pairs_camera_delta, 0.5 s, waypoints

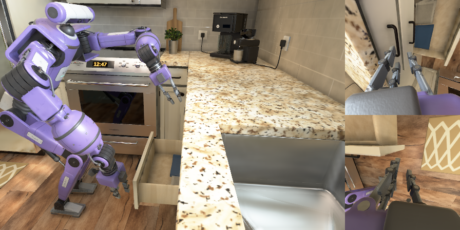R -234 335 941, 7 76 65, -29 64 -71, 25. L 12 -82 1050, 51 78 35, -86 50 15, 29. Camera 1198, 2 -91 -41

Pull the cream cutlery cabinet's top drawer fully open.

R: position x=-5 y=+25 z=+14 rotation rx=+0.2 ry=-2.2 rz=-7.9 | L: position x=+17 y=+20 z=-15 rotation rx=+1.7 ry=+8.3 rz=+0.6 grip=-4
